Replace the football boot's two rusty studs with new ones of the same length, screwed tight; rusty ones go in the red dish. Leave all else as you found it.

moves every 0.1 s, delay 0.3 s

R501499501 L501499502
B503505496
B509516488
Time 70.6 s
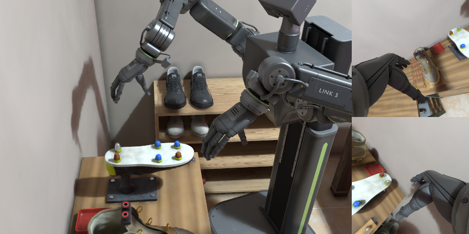C536 R471664500500600500406500466081t513490603i518589604m503590605r489590602l476588586e511616582 L531648423500600500594500534080t513510603i518411604m503410605r489410602l476412586e625626425

B515527479
B517531476
R500501496 B514525481
B507512491
hold
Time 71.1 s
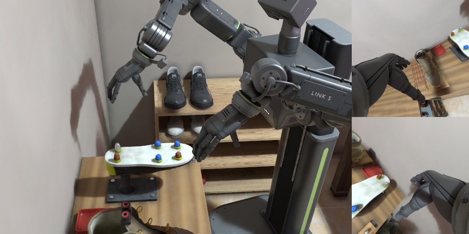C536 R467664497500600500405500470081t513490603i518589604m503590605r489590602l476588586e511616578 L525648419500600500595500530080t513510603i518411604m503410605r489410602l476412586e620626417

hold
L502497505
hold
hold
hold
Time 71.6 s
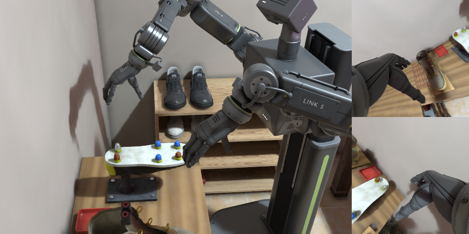C536 R466664497500600500404500473081t513490603i518589604m503590605r489590602l476588586e511616575 L521647416500600500596500527080t513510603i518411604m503410605r489410602l476412586e615625410

hold
hold
hold
hold
hold
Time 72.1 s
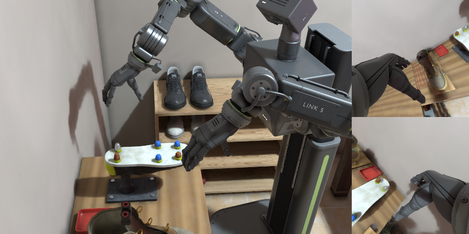C536 R465664495500600500404500473081t513490603i518589604m503590605r489590602l476588586e511616574 L521648414500600500596500527080t513510603i518411604m503410605r489410602l476412586e615626410

Lm500501500
Li498500500m500513500r500507501l500501501
Li497500500m500540488r500532497l501517506
Li496500500m501546471r501553476l505544499
Li497500500m502535461r502546460l506552476
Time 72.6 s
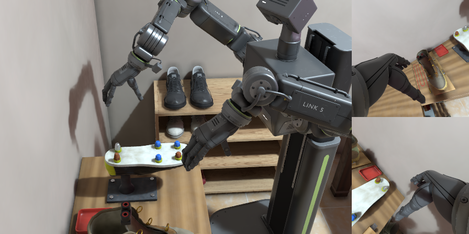C536 R465664495500600500404500473081t513490603i518589604m503590605r489590602l476588586e511616574 L521648414500600500596500527080t513510603i517411604m503414605r490411602l476412586e615626410

Lm502515470r501522459l504535460
Ll501511467
Lm500501495l500499486
Lm500500498l500499496
R501499509 Lr500500499
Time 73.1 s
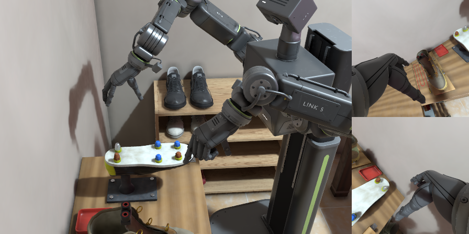C536 R465664495500600500404500473081t513490603i518589604m503590605r489590602l476588586e511616574 L521648414500600500596500527060t513511603i513412604m505463564r491466559l482468555e615626410

R500499521
R499499537 Ll501500499
R499499552
R498499563e507503556
R498499568e511505559
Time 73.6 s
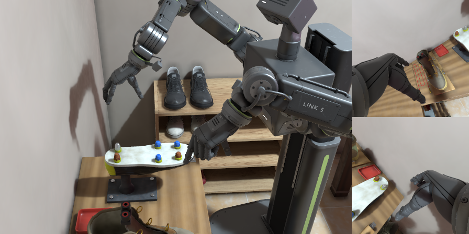C536 R465664500500600500404500473081t513490603i518589604m503590605r489590602l476588586e511616580 L521648414500600500596500527060t513511603i513412604m505463562r491466556l482467551e615626410

R499500569e513509560
R499500569e515513559
R499500569e517517558 L501499501
R498500570e519521555
R498500570e521525553
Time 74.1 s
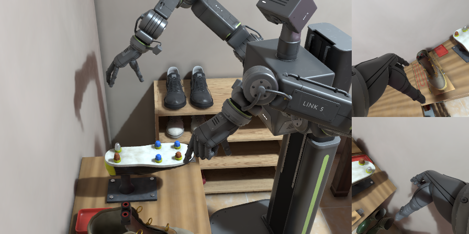C536 R464664524500600500404500473081t513490603i518589604m503590605r489590602l476588586e514617599 L521648414500600500596500527060t513511603i513412604m505463562r491466556l482467551e615626410

R498500569e523528550
R499500567e523529545
R499499563e523529540
R499500555e519526531
R499500544
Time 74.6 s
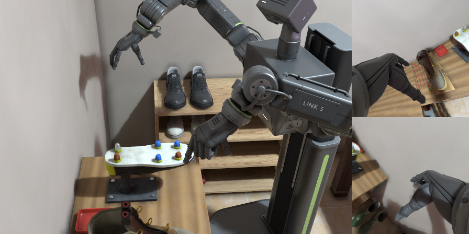C536 R463664555500600500404500472081t513490603i518589604m503590605r489590602l476588586e525629627 L521648414500600500596500527060t513511603i513412604m505463562r491466556l482467551e614626410

R500500530
R500499517
R501499507
hold
hold
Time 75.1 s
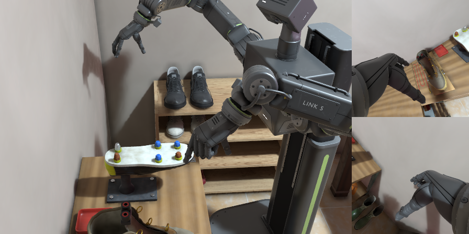C536 R463664572500600500404500472081t513490603i518589604m503590605r489590602l476588586e531638637 L521648415500600500596500527060t513511603i513412604m505463562r491466556l482467551e614626410

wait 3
R502499501
hold
hold
R501499500
hold
hold
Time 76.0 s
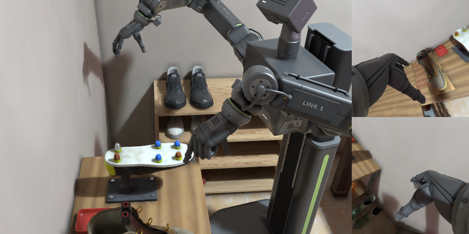C536 R463664573500600500404500473081t513490603i518589604m503590605r489590602l476588586e531638637 L521648414500600500596500527060t513511603i513412604m505463562r491466556l482467551e614626410

L502500500
L504501496501500501500
L507504489503500501500e506510496
L511509481506501502500e510520492
L514515475508502503500e513530489
L514523472511504505500e513541486
L511532473513507506500e510552484
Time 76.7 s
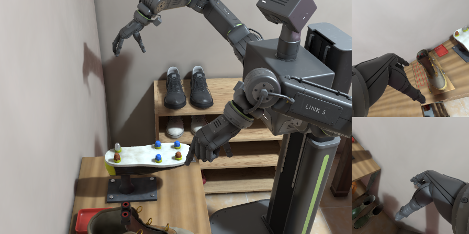C536 R463664573500600500404500473081t513490603i518589604m503590605r489590602l476588586e531638637 L522649412499600503596500527060t513511603i513412604m505463562r491466556l482467551e616629408

L503541480515511506500e502561483
L492548492515517507500e488567482
L477552510515523508500e473568485
L461550530513530509500e457566488
L448544551510535509500e440560493
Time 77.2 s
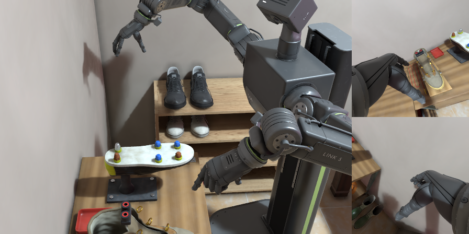C536 R463664572500600500404500472081t513490603i518589604m503590605r489590602l476588586e531638637 L525663402492597523599504516060t513511603i513412604m505463562r491466556l482467551e619651401

L439532569506538510500e424546499
L435519583502538509500e416528505
L436507591497537508500e414507511
L443497594492535507500e415490517
L452491592488532507500e421477522
